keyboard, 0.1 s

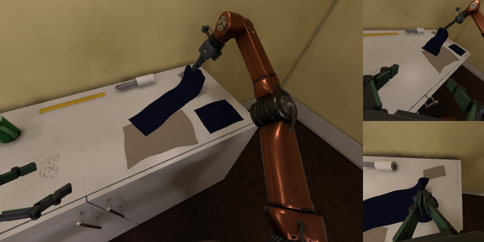R 73 420 707, -39 85 35, 67 0 74, 3. L -356 410 142, 37 53 76, 91 -6 -40, 138. Camera 1394, 0 77 64, 100 0 0

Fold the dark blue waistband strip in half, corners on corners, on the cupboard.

R> a8 r13 s9 z3
